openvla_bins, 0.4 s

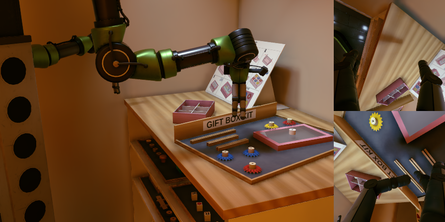R 229 -31 1141, 7 83 55, -12 56 -82, 35, tips 0 27 115, 12 95 135, -12 63 147. L -162 -128 1540, 36 83 42, 73 -53 43, 126, tips 0 75 146, 12 -74 147, -12 -74 147. Base. Camera 413, -3 -96 -28

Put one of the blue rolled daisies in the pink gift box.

139 162 82 128 128 129 70 128 128 128 128 128 128 128 128 128 128 128 128 128 128 128 255 128 128 128 128 128 128 128 128 128 128 128 128
